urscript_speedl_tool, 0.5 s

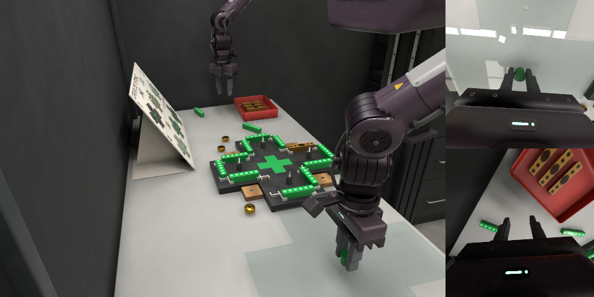R -15 412 1306, 0 100 0, 84 0 -54, 42. L 209 472 432, 0 100 0, -20 0 98, 25. Base. Camera 511, -3 46 89, 100 6 0

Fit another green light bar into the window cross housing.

speedl(in_tool([-0.057, -0.089, 0.000, 0.00, 0.00, 1.86]), a=5) # right
rq_move(158) # right
speedl(in_tool([0.000, 0.000, 0.000, 0.00, 0.00, 0.00]), a=5) # left
rq_move(254) # left
set_base([0.000, 0.000, 0.000])
